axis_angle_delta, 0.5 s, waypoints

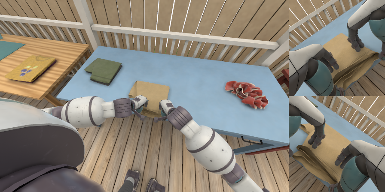R 475 38 849, 2 9 -100, 93 36 5, 59, tips 21 18 153, 30 97 155, 6 97 154. L 449 171 849, 6 -8 -100, -100 4 -6, 58, tips 21 -19 153, 30 -97 154, 6 -98 154. Base. Head 22 55. Camera 132 27 1508, 53 21 -82, 37 -93 0

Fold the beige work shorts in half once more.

right position: -0.2 -0.1 -2.8; rotation: -0.40 -0.92 0.03 1.4; gripper: 5.9; thumb: 0.0 0.0 0.0; index: 0.0 0.0 0.0; middle: 0.0 0.0 0.0
left position: -0.1 -0.2 -2.7; rotation: 0.20 -0.98 -0.05 0.3; gripper: 5.8; thumb: 0.0 -0.1 0.0; index: 0.0 0.0 0.0; middle: 0.0 0.0 0.0
base: 0.0 0.0 0.0
head: -0.1 0.0
